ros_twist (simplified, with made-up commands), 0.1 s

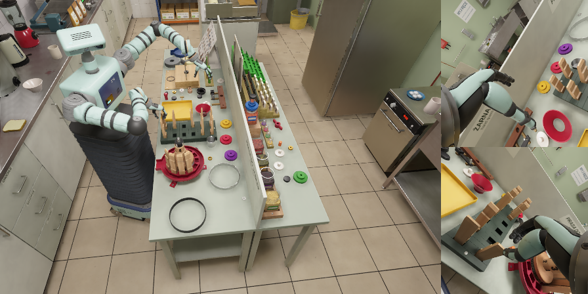R 300 74 202, 1 0 -100, 94 34 1, 22, tips 12 22 104, 18 57 105, 3 56 105. L 493 345 343, 0 0 -100, -100 0 0, 81, tips 13 10 103, 18 -89 104, 3 -90 105. Base. Camera 937 -976 1221, -16 65 -74, 97 24 0

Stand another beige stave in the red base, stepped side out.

right_twist: {linear: {x: -0.005, y: -0.005, z: -0.095}, angular: {x: 0.00, y: 0.00, z: 0.00}}
right_gripper: {position: 0.022}
right_thumb: {thumb_x: 0.000, thumb_y: 0.000, thumb_z: 0.000}
right_index: {index_x: 0.000, index_y: 0.000, index_z: 0.000}
right_middle: {middle_x: 0.000, middle_y: 0.000, middle_z: 0.000}
left_twist: {linear: {x: 0.000, y: 0.000, z: 0.000}, angular: {x: 0.00, y: 0.00, z: 0.00}}
left_gripper: {position: 0.081}
left_thumb: {thumb_x: 0.000, thumb_y: 0.000, thumb_z: 0.000}
left_index: {index_x: 0.000, index_y: 0.000, index_z: 0.000}
left_middle: {middle_x: 0.000, middle_y: 0.000, middle_z: 0.000}
cmd_vel: {linear: {x: 0.000, y: 0.000}, angular: {z: 0.00}}
